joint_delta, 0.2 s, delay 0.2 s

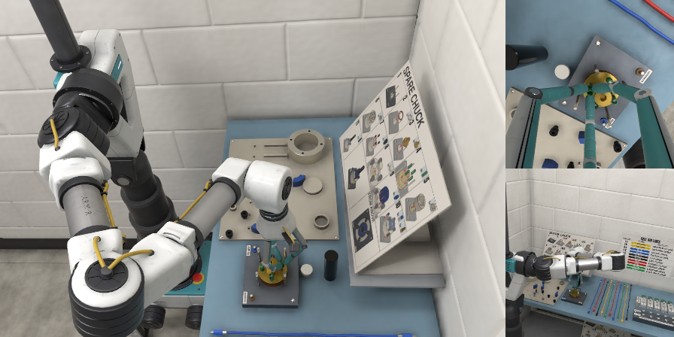R joints 109 67 -124 136 80 -74 -111, 424 -280 72, 3 -3 -100, -100 0 -3, 8, tips 0 -10 200, 9 6 199, -9 6 200. Torso joints 409. Base. Camera 476 -830 1073, -10 64 -76, 99 5 -9

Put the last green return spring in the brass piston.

R486498494496482511503492t500505498i493495497m508495497 B500500500
